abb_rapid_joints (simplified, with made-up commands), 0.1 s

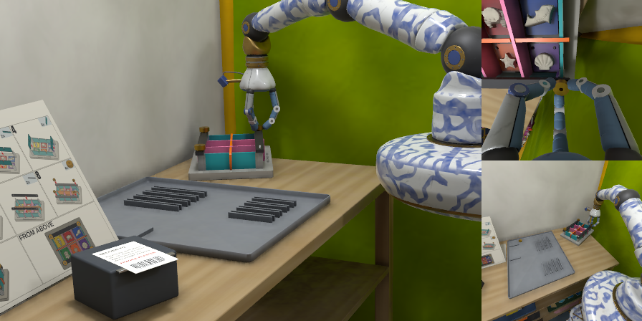R joints 23 66 -1 43 3 72 70, 641 -253 882, -1 4 -100, -8 -100 -4, 21, tips 0 -19 147, 14 10 146, -18 5 146. Torso joints 537. Base. Camera -255 1605 1286, 44 -86 -24, -89 -45 -4
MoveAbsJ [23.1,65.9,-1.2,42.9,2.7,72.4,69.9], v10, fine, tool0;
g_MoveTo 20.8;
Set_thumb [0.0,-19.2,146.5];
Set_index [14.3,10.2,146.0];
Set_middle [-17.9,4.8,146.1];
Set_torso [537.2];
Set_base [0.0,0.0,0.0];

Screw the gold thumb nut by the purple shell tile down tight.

MoveAbsJ [23.0,65.6,-1.2,43.5,2.5,71.9,82.1], v30, fine, tool0;
g_MoveTo 5.7;
Set_thumb [0.0,-5.9,140.6];
Set_index [-1.2,5.0,138.6];
Set_middle [-3.9,-5.2,138.1];
Set_base [0.0,0.1,0.0];
